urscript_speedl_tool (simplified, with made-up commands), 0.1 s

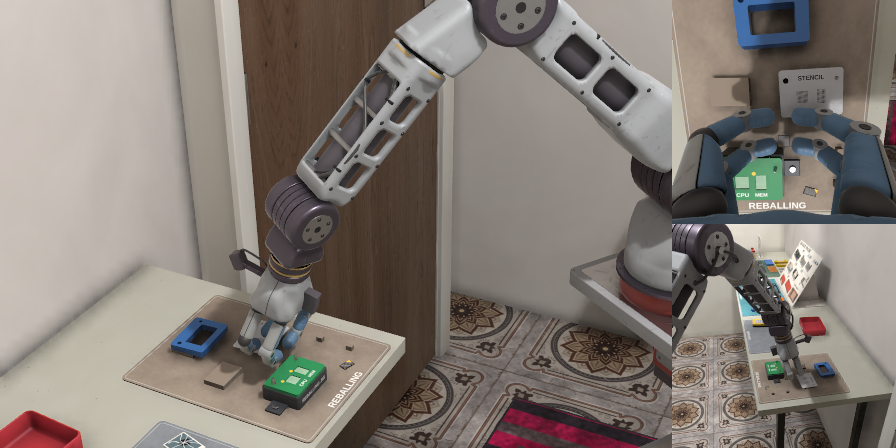R -130 947 1309, -24 96 13, 47 -1 88, 16, tips 18 -16 131, 18 16 131, -18 16 131, -18 -16 131. Camera 970, -2 49 87, 100 4 0

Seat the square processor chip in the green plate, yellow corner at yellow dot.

speedl(in_tool([-0.010, 0.000, 0.034, 0.00, 0.00, 0.00]), a=5)
rq_move(223)
set_thumb([0.000, 0.000, 0.000])
set_index([0.000, 0.000, 0.000])
set_middle([0.000, 0.000, 0.000])
set_ring([0.000, 0.000, 0.000])
